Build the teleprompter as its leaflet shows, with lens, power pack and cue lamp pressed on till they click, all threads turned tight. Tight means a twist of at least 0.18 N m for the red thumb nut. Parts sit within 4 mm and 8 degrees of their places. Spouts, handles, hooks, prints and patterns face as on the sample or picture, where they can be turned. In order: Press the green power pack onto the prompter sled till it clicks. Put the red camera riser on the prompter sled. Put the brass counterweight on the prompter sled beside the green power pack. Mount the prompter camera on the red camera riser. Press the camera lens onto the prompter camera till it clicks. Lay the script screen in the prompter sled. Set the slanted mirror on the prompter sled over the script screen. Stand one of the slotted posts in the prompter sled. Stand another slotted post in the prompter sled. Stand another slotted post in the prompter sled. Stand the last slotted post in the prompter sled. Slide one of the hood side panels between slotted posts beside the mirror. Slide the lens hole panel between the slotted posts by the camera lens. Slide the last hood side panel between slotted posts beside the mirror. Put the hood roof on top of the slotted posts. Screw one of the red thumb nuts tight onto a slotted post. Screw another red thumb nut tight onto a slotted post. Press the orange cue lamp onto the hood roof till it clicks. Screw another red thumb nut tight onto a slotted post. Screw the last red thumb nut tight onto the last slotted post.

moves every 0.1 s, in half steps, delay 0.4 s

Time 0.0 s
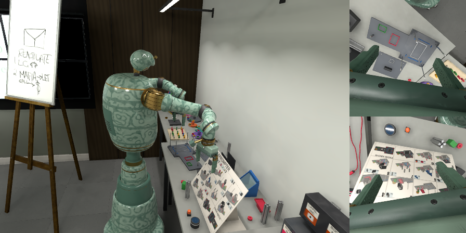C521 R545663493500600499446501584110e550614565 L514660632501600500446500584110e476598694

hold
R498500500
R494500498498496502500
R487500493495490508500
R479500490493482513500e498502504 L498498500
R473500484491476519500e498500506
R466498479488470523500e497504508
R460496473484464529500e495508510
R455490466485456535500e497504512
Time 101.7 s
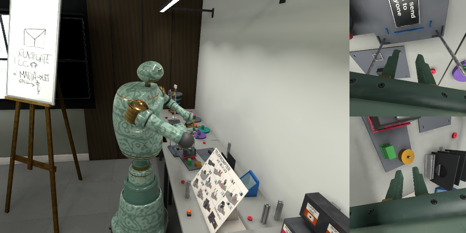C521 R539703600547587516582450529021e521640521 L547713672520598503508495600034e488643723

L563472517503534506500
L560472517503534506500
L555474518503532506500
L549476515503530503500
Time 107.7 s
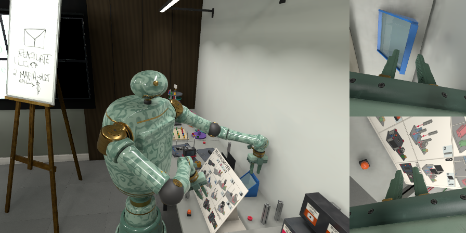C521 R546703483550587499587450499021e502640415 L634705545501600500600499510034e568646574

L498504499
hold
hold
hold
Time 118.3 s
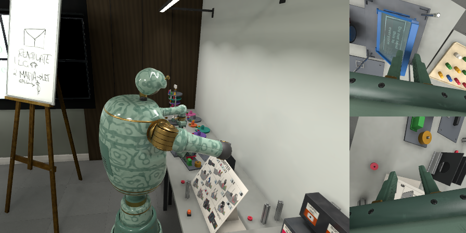C521 R535692561530585543563448559045e566633482 L521700677498600500466499594021e463641635

R578446449511536509500e508470422
R578446449511534509500e502468425
R578450449511534509500
R576454449511534509500
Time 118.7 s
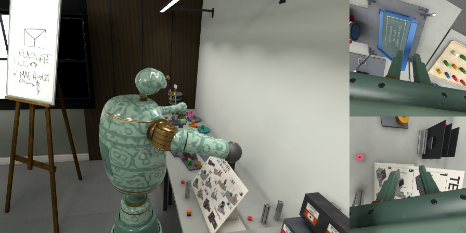C521 R549682552535584542577449539045e570627469 L521698677498600500466499594021e463640635

R578458449511534509500
R578464449511534509500
R578472449509536509500
R576480449509536509500
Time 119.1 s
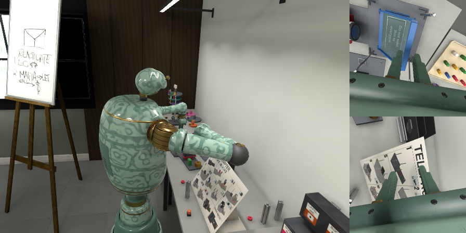C521 R566671542539583540587452514045e570621453 L521698677498600500466499594021e463640635

R576498449511534509500
R578516449511534507500
R578532449511534507500
R578538449511534509500
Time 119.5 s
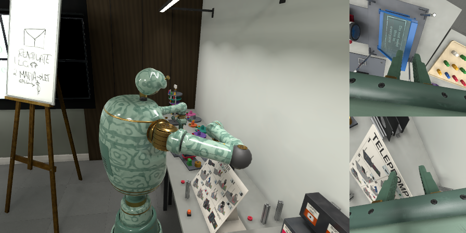C521 R582664531543583536590458488045e568616440 L521698677498600500466499594021e463640635

R576542447511534509500
R574544448511534509500
R576544447513534506500
R576544449513534506500
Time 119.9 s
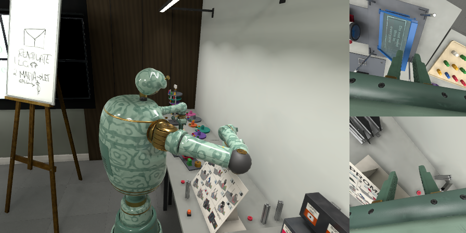C521 R599666520547583531586466462045e565617432 L521698677498600500466499594021e463640635

R576544449511534509500
R576544449511534509500
R576544449511534509500
R574544450511536509500
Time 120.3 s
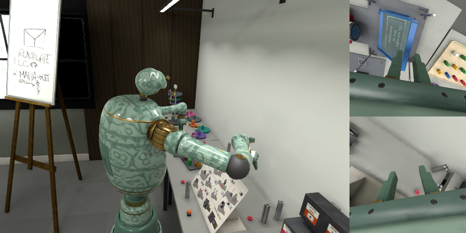C521 R615676509549583526575475439045e562620428 L521698677498600500466499594021e463640635

R574542450511536509500
R574542452511534507500
R569544454511530507500
R557542462509526507500
